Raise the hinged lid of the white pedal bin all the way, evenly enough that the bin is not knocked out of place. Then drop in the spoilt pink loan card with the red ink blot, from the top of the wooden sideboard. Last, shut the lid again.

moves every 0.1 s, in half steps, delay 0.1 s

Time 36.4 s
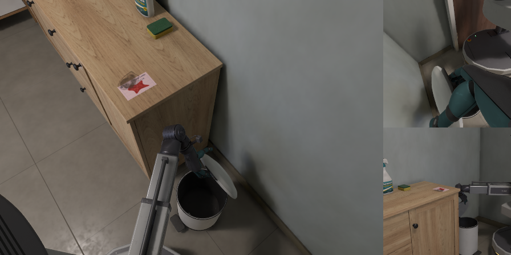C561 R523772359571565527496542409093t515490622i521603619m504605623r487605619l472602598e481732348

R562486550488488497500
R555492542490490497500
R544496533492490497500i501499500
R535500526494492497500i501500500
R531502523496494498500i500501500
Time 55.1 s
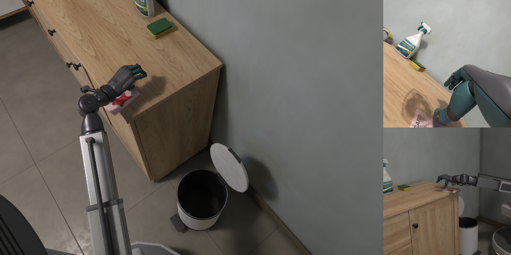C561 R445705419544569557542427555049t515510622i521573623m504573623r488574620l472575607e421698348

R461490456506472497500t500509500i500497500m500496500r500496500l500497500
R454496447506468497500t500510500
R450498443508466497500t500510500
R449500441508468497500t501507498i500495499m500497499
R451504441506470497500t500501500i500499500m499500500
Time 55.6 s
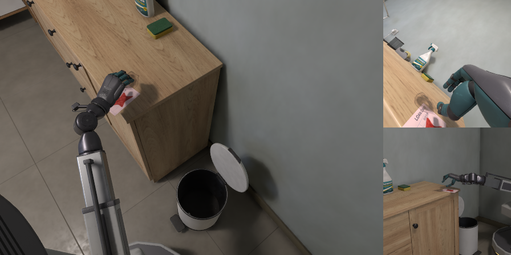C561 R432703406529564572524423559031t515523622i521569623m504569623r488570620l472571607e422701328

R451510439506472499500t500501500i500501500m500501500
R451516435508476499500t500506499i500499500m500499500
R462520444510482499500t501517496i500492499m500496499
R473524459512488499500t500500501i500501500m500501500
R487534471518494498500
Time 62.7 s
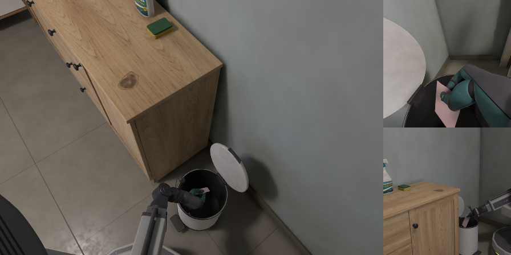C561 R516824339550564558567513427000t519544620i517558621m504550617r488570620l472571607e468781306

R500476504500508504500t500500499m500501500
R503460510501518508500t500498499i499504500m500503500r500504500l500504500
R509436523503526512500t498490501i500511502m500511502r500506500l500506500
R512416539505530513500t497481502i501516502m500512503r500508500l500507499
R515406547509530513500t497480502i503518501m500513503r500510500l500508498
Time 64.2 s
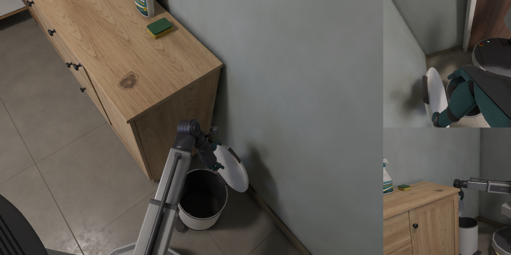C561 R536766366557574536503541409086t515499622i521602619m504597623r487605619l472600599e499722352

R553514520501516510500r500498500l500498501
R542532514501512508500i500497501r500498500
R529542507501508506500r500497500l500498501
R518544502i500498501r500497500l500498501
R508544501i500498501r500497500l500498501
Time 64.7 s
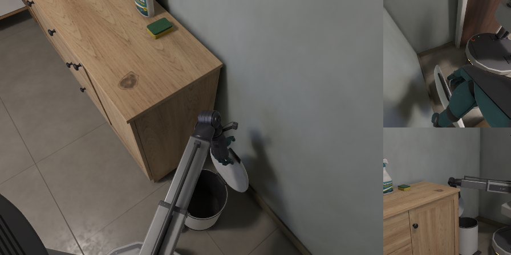C561 R547772370556578530489542410085t515498622i521599620m504597623r488600619l472598600e511727358

R502540500500500500500i500497501
R502534500r500498500
R502522500i500499500
hold
hold
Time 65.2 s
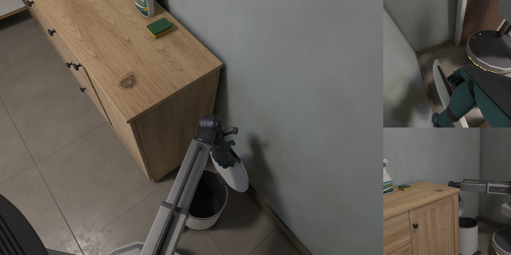C561 R547781371556578529489542410084t515498622i521597621m504597623r488597619l472596601e511733358

hold
R487496489
R472494479502500498500i501499500
R456494467502500496500
R447496459504500496500
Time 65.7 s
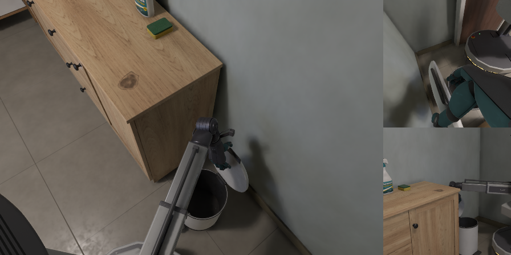C561 R542780367557576530490543410083t515498622i521596621m504597623r488597619l472596601e505733354

R434502451504500496500i500501500
R425508444504500496500
R421516440501500494500
R423524442501500494500
R425534444502502496500t498501500
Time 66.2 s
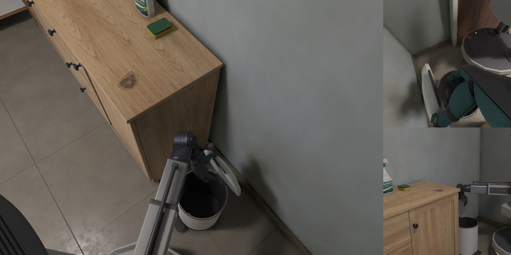C561 R524782354561572532492546412084t516498622i522597621m504597623r488597619l472596601e489735341

R428542445504502496500
R432550447504500496500
R434556449502500496500t499501500
R441562454502500498500
R445570460502500498500t500501500
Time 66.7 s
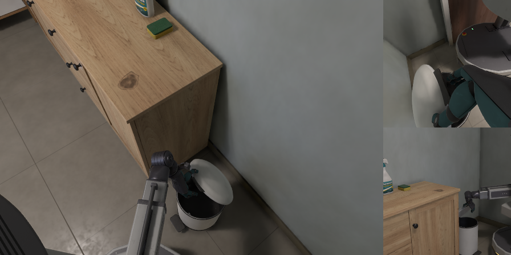C561 R505795340565568534495549413084t514498622i522597621m504597623r488597619l472596601e470746325

R452576465502500498500t501500500
R458580468
R467576473500500500500
R474572479500500500500
R480564482500500500500
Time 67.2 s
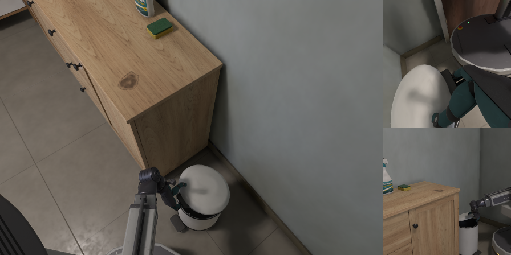C561 R493815332567565535496551414084t515498622i521597621m504597623r488597619l472596601e459763316

R485558488
R489550491i499499500
R493544493500500500500
R498540496
R498538498t499504500i501500500r500497500l500501500
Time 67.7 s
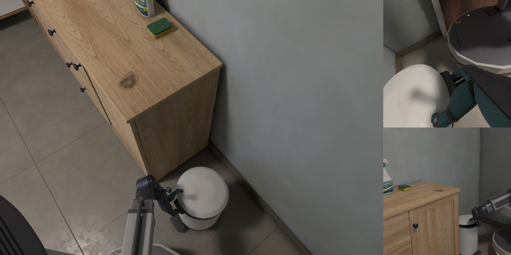C561 R489831329568564536497552414085t516497622i520597621m504597623r488597619l472596601e454778313

R498532496t499509501i502497501m500499500l500498501
R493526493t498510501i501496501r500497500l500497502
R484516486t498511501m500498500
R476506481498500500500t498512501i501495502
R467494473t497500499i501500500m500500499r500503500l500502499
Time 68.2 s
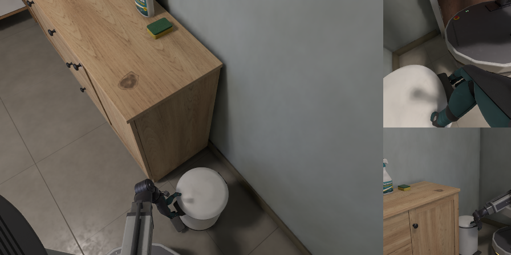C561 R486837327568564536497552415075t516505623i521594622m504595623r488594619l472593603e451782310

R463482470t499493499m500501500
R465476472r500503500
R471478477i500501500m500501500
R483486488t500499500
hold
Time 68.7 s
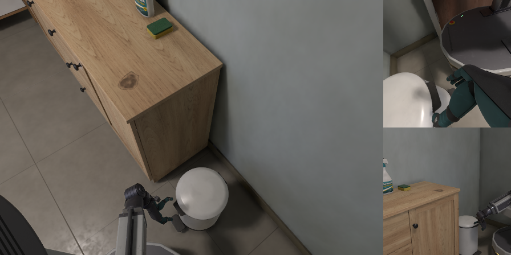C561 R477832320568564536497551414083t515498622i521596621m504597623r488597619l472596602e445778304

hold
hold
hold
hold
hold
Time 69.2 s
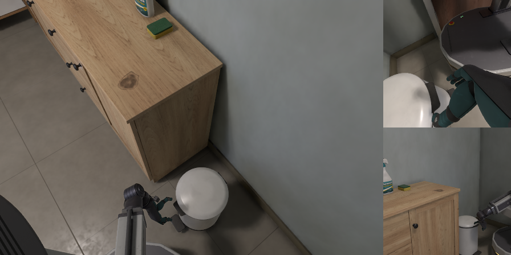C561 R477832320568564536497551414083t515499622i521596621m504597623r488597619l472596602e445778305

hold
hold
hold
hold
hold
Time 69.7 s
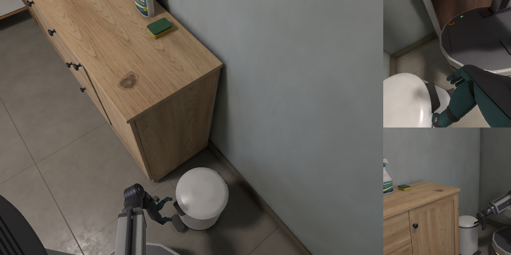C561 R477832320568564536497551414083t515499622i521596621m504597623r488597619l472596602e445778305

done
